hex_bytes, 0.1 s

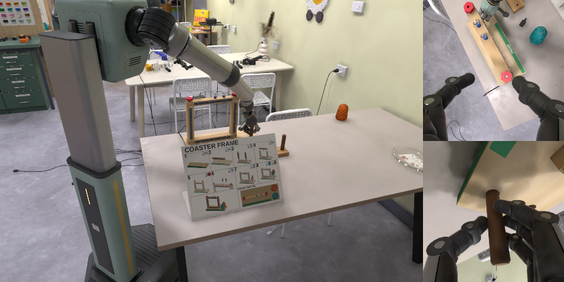R 245 777 1512, 25 87 43, -81 -6 59, 16, tips 0 -15 144, 23 9 144, 0 19 147, -23 9 144. L -115 372 1451, 51 86 8, -25 23 -94, 48, tips 0 33 145, 23 -103 129, 0 -32 147, -23 -103 129. Base. Camera 1594, 0 49 87, 100 -1 0

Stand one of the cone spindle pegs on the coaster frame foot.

80680080280080E801FEA8007E281280080080080082A8128008008008008008008008008009EF800800800800800800800800800800800800800800800
